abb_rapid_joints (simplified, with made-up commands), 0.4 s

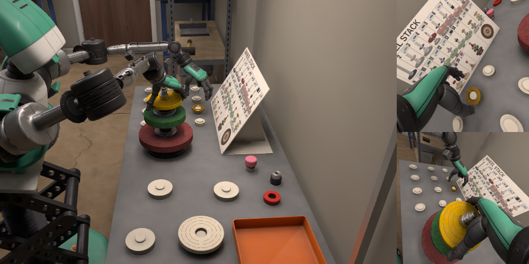R joints 135 24 -110 103 98 -44 48, 500 85 975, -10 14 -98, 81 59 0, 96, tips 16 -25 117, 22 118 117, 4 115 120, -13 110 120, -28 107 100. L joints 93 54 -76 68 100 -58 -30, 672 321 869, 3 0 -100, -79 61 -2, 80, tips 15 0 124, 24 -94 126, 6 -94 126, -10 -41 66, -21 -39 60. Torso joints 168. Base. Camera 371 -1066 1574, 18 83 -53, 98 -21 0
T_ROB_R: MoveAbsJ [135.1,23.9,-110.3,103.3,97.8,-44.0,48.3], v10, fine, tool0;
T_ROB_R: g_MoveTo 96.0;
T_ROB_R: Set_thumb [15.9,-25.0,116.6];
T_ROB_R: Set_index [21.6,118.4,116.6];
T_ROB_R: Set_middle [3.8,114.9,119.9];
T_ROB_R: Set_ring [-12.6,110.5,119.7];
T_ROB_R: Set_little [-28.1,107.4,99.8];
T_ROB_L: MoveAbsJ [92.8,54.0,-76.3,67.5,99.7,-58.0,-29.9], v10, fine, tool0;
T_ROB_L: g_MoveTo 79.6;
T_ROB_L: Set_thumb [14.9,0.4,124.4];
T_ROB_L: Set_index [23.6,-94.0,125.6];
T_ROB_L: Set_middle [6.0,-94.3,125.5];
T_ROB_L: Set_ring [-9.6,-40.6,65.8];
T_ROB_L: Set_little [-21.0,-38.8,59.8];
Set_torso [167.9];
Set_base [0.0,0.0,0.0];

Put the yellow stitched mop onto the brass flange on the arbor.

T_ROB_R: MoveAbsJ [135.1,23.9,-110.2,103.2,98.0,-44.1,48.2], v10, fine, tool0;
T_ROB_R: Set_thumb [14.5,-37.3,104.5];
T_ROB_R: Set_index [21.6,130.0,106.9];
T_ROB_R: Set_middle [3.7,130.5,107.5];
T_ROB_R: Set_ring [-12.2,130.3,104.3];
T_ROB_R: Set_little [-30.1,124.5,83.6];
T_ROB_L: g_MoveTo 80.0;
T_ROB_L: Set_thumb [14.9,1.3,124.3];
T_ROB_L: Set_index [23.6,-94.0,125.4];
T_ROB_L: Set_middle [6.0,-94.8,125.5];
T_ROB_L: Set_ring [-9.7,-40.7,65.3];
T_ROB_L: Set_little [-20.7,-38.7,59.7];
Set_base [0.1,0.0,0.0];
